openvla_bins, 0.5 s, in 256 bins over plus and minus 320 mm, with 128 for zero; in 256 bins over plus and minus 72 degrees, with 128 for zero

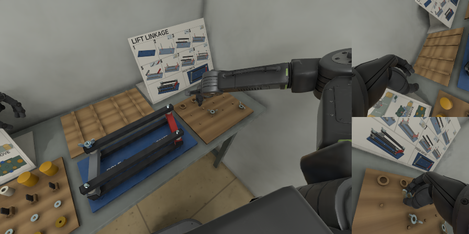R 106 -68 688, 0 64 77, 0 -77 64, 12, tips 12 26 105, 21 50 105, 5 52 105, -8 33 51, -18 33 46. L -431 8 408, 1 64 77, 2 77 -64, 27, tips 12 -19 104, 20 -59 106, 5 -60 106, -8 -34 55, -18 -33 50. Base. Head -20 50. Camera 540, 0 -64 -77

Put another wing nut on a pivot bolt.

95 141 88 128 92 85 0 128 129 127 128 127 128 128 128 128 128 128 127 128 128 127 128 128 128 128 128 128 87 128 128 128 128 128 128 128 128 128 128 128 128 128 128 128 128 128 128 128 128
